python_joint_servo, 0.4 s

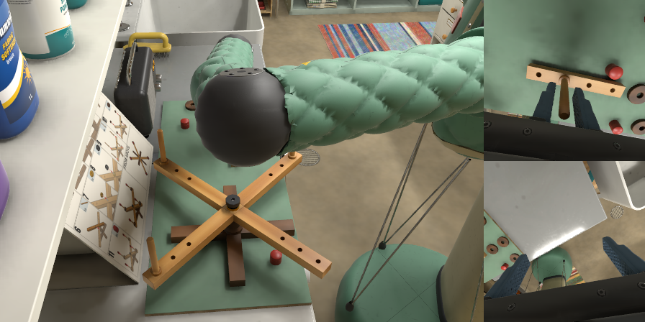R joints 110 59 -106 109 -80 88 -131, 733 -334 270, 0 0 -100, 0 -100 0, 110. L joints 99 43 -115 122 86 -71 97, 630 130 75, 0 0 -100, 31 -95 0, 27. Torso joints 703. Camera 399 1017 769, 17 -73 -66, -97 -24 1
right.servo_j([1.915, 1.024, -1.846, 1.911, -1.404, 1.529, -2.283])
right.gripper.move(0.110)
left.servo_j([1.733, 0.745, -2.000, 2.125, 1.495, -1.238, 1.686])
left.gripper.move(0.027)
torso.move(0.703)

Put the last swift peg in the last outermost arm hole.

left.servo_j([1.733, 0.745, -2.000, 2.123, 1.496, -1.239, 1.684])
left.gripper.move(0.000)
